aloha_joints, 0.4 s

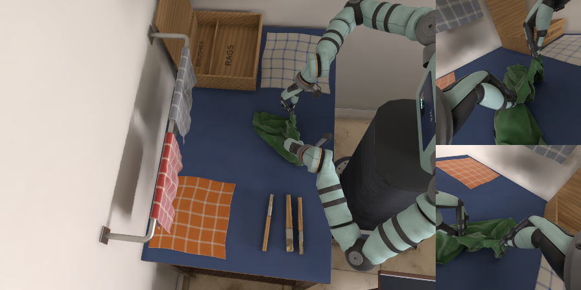R joints 49 49 -47 119 74 -91 104, 457 -95 100, -20 34 -92, 98 0 -21, 0, tips 12 44 103, 18 38 104, 3 44 107. L joints 40 37 -50 115 51 -70 85, 440 7 58, -12 -45 -88, -97 25 0, 0, tips 10 -32 105, 18 -39 104, 3 -41 106. Torso joints 236. Base. Camera 519 560 1364, 13 -37 -92, -99 -12 -9
[0.706, 0.643, -0.874, 2.006, 0.896, -1.220, 1.488, 0.00, 0.010, -0.032, 0.105, 0.018, -0.039, 0.104, 0.003, -0.041, 0.106, 0.857, 0.854, -0.820, 2.077, 1.286, -1.587, 1.820, 0.00, 0.012, 0.044, 0.103, 0.018, 0.038, 0.104, 0.003, 0.044, 0.107, 0.236, 0.000, 0.000, 0.000]

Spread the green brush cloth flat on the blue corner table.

[0.706, 0.654, -0.846, 2.026, 0.893, -1.265, 1.549, 0.00, 0.015, -0.058, 0.093, 0.015, -0.023, 0.096, 0.004, -0.032, 0.101, 0.857, 0.854, -0.820, 2.077, 1.287, -1.587, 1.820, 0.00, 0.018, 0.072, 0.086, 0.015, 0.019, 0.093, 0.005, 0.029, 0.099, 0.236, 0.000, 0.000, 0.000]
